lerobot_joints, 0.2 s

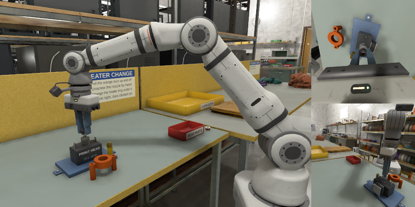R joints 1 34 72 0 74 -71, 683 -8 119, 0 0 -100, 94 -33 0, 21. Torso joints 481. Base. Camera 353 624 358, 13 -97 -22, -99 -13 -1
{"j1.pos": 0.7, "j2.pos": 34.3, "j3.pos": 71.8, "j4.pos": 0.1, "j5.pos": 73.8, "j6.pos": -71.4, "grip.pos": 19, "t1.pos": 481.4, "forward.pos": 0.0, "left.pos": 0.0, "turn_left.pos": 0.0}

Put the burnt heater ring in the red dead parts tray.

{"j1.pos": 0.8, "j2.pos": 34.3, "j3.pos": 71.6, "j4.pos": 0.1, "j5.pos": 74.0, "j6.pos": -71.4, "grip.pos": 17, "t1.pos": 481.4, "forward.pos": -0.2, "left.pos": 0.0, "turn_left.pos": 0.0}
